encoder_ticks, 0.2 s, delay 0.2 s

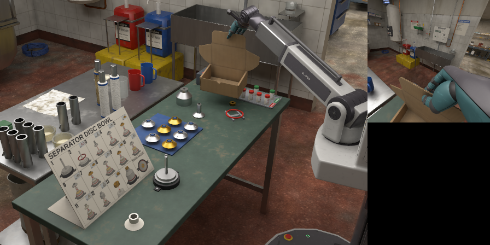R joints 32 110 156 -18 -62 62, 680 -431 383, 50 -3 -86, 10 -99 10, 0, tips 15 39 122, 21 54 121, 4 52 123, -13 52 119, -27 50 106. Torso joints 678. Base. Camera 96 1568 1077, 33 -80 -51, -92 -39 1
2412,3301,156,1838,1337,2755,0,15,39,122,21,54,121,4,52,123,-13,52,119,-27,50,106,678,0,0,2048

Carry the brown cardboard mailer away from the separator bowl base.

2387,3266,216,1772,1349,2844,0,16,46,119,21,50,120,4,49,121,-13,52,119,-27,50,106,678,0,0,2048
